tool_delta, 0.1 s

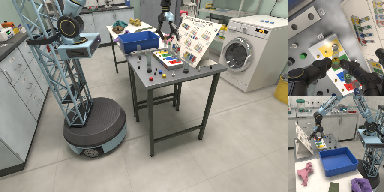R 149 338 1207, 1 100 -4, 97 -2 -23, 13, tips 0 -20 175, 30 94 176, 0 17 177, -30 96 176. Base. Camera 1290, -3 60 80, 100 5 0

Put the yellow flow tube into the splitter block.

R499500501500501500487t500510496i500500500m500486494r500500500
